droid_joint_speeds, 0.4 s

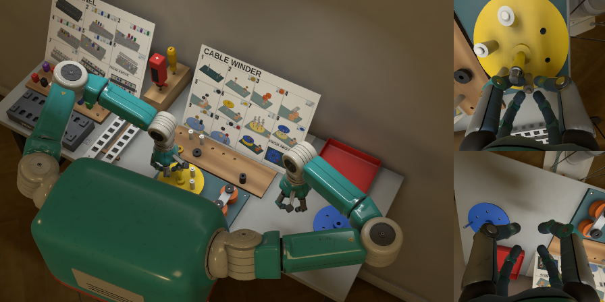R joints 61 84 -53 133 96 -89 11, 332 -319 185, -1 -1 -100, 62 79 -1, 39, tips 0 -26 123, 26 0 123, 0 26 123, -26 0 123. L joints 86 38 -92 113 -96 72 -65, 364 93 70, -1 0 -100, -92 -39 1, 22, tips 0 18 122, 17 0 122, 0 -18 122, -17 0 122. Torso joints 446. Base. Camera -544 -460 1675, 53 21 -82, 37 -93 1

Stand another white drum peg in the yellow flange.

[-0.01, -0.01, -0.01, -0.01, -0.01, 0.00, 0.00, 0.69, 0.000, 0.000, 0.000, 0.000, 0.000, 0.000, 0.000, 0.000, 0.000, 0.000, 0.000, 0.000, 0.18, 0.08, 0.13, -0.12, 0.30, 0.11, -0.22, 0.78, 0.000, 0.003, 0.001, 0.003, 0.000, 0.001, 0.000, -0.004, 0.002, 0.000, 0.000, 0.000, 0.004, 0.000, 0.000, 0.000]
